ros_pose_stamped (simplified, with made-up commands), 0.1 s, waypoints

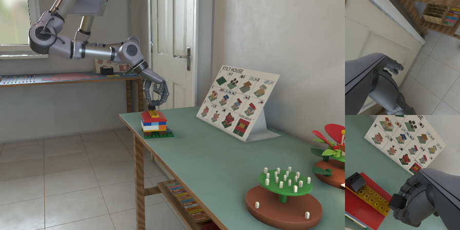R 305 -389 157, -1 -13 -99, 99 11 -3, 25, tips 15 26 124, 22 67 125, 5 67 125, -12 43 55, -28 40 51. L 218 359 152, -47 26 -85, -88 -3 48, 96, tips 15 12 123, 26 -105 124, 5 -106 125, -16 -106 122, -39 -101 104. Base. Camera 232 -1608 428, 11 96 -26, 99 -12 0
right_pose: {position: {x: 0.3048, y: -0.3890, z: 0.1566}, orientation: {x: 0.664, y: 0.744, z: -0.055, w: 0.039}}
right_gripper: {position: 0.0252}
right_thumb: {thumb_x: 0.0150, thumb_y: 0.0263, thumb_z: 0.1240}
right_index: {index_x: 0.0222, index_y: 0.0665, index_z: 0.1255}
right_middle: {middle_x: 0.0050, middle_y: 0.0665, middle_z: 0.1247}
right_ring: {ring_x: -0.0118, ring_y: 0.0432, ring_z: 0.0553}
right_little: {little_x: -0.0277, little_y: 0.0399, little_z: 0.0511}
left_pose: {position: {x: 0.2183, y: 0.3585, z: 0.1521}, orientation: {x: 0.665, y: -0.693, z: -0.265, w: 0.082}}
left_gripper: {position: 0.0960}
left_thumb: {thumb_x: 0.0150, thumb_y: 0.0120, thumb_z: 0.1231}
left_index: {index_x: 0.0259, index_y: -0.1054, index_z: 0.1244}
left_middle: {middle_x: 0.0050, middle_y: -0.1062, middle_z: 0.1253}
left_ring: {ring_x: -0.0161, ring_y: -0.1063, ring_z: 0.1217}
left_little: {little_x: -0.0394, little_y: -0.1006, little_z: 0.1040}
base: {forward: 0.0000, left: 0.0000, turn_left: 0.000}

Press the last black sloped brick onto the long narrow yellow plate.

right_pose: {position: {x: 0.3045, y: -0.3869, z: 0.1418}, orientation: {x: 0.666, y: 0.743, z: -0.055, w: 0.040}}
right_gripper: {position: 0.0116}
right_thumb: {thumb_x: 0.0203, thumb_y: 0.0632, thumb_z: 0.1080}
right_index: {index_x: 0.0202, index_y: 0.0463, index_z: 0.1182}
right_middle: {middle_x: 0.0050, middle_y: 0.0485, middle_z: 0.1166}
right_ring: {ring_x: -0.0116, ring_y: 0.0424, ring_z: 0.0558}
right_little: {little_x: -0.0275, little_y: 0.0400, little_z: 0.0511}
left_pose: {position: {x: 0.2185, y: 0.3578, z: 0.1516}, orientation: {x: 0.665, y: -0.693, z: -0.264, w: 0.083}}
left_little: {little_x: -0.0397, little_y: -0.1020, little_z: 0.1032}
base: {forward: 0.0000, left: 0.0001, turn_left: 0.000}
